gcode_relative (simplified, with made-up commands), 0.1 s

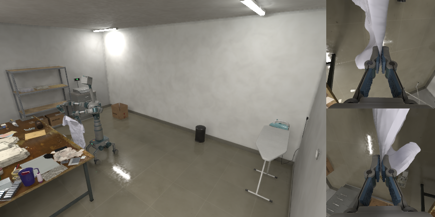R 436 -312 989, -37 1 -93, 93 0 -37, 2. L 436 277 998, -36 0 -93, -93 0 36, 2. Base. Camera 1589 2979 2205, -73 -59 -34, -63 78 0

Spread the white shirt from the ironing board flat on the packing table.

T1 G91 G1 X0.0 Y0.0 Z0.0 A0.0 B0.0 C0.0 S2.3
T2 G91 G1 X0.5 Y-0.2 Z-0.2 A0.0 B0.0 C0.0 S2.5
M100 (base) 16.8 1.5 0.0
